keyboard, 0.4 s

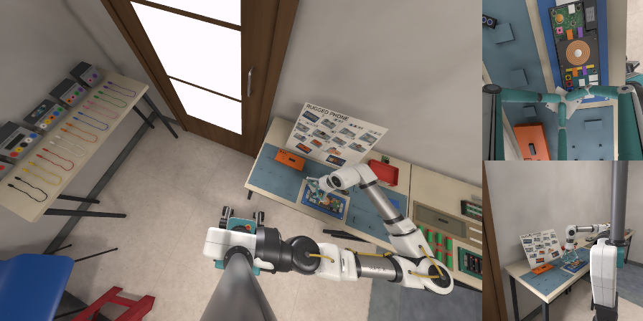R 414 916 184, 2 100 6, -90 5 -44, 9, tips 0 -10 167, 11 6 167, -9 5 168. Base. Camera 949, -1 93 36, 100 1 0

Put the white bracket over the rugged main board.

> d3 s36 k2 q26 x9
